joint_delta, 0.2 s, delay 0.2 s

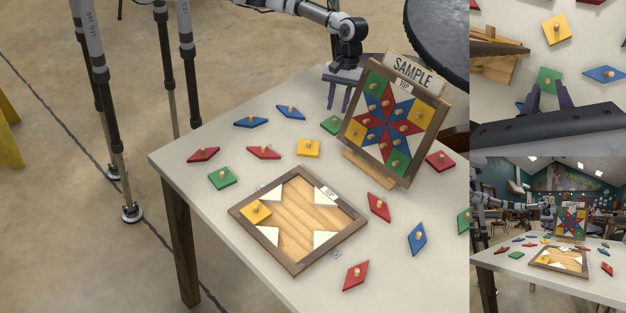R joints -85 75 79 74 -91 -85 -122, 706 398 867, 27 -27 -92, -71 -71 0, 30. Torso joints 653. Base. Camera 1708 -365 1921, -64 28 -71, 42 91 -2

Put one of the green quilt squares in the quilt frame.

R500495503497506507505500
